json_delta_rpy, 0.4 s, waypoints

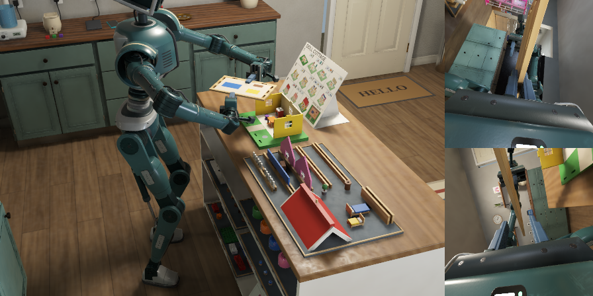R 405 -125 259, -3 100 -1, -1 -1 -100, 44. L 461 35 262, -34 -94 0, 1 0 100, 8. Base. Camera 575 -1976 1213, -10 84 -54, 99 10 -2

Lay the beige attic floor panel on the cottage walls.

{"right": {"position": {"x": -0.2, "y": -0.1, "z": 0.6}}, "left": {"position": {"x": -0.2, "y": -0.8, "z": 0.4}, "rotation": {"roll": -0.2, "pitch": 0.1, "yaw": 0.0}, "grip": 0.01}, "base": {"forward": -17.9, "left": 35.8, "turn_left": 1.6}}
